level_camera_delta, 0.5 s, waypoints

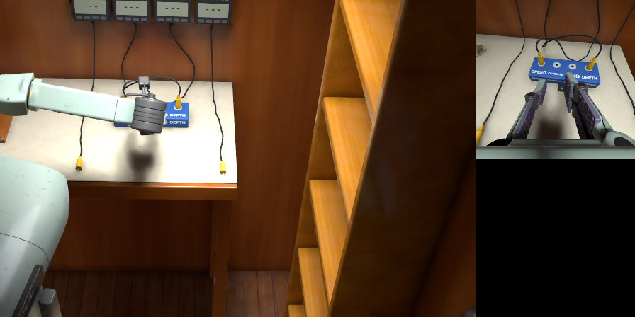R -168 1116 1372, -13 62 78, 99 0 17, 32. Camera 1206, 4 67 74, 100 -6 0

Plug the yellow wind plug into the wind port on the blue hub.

R424497451435504490500
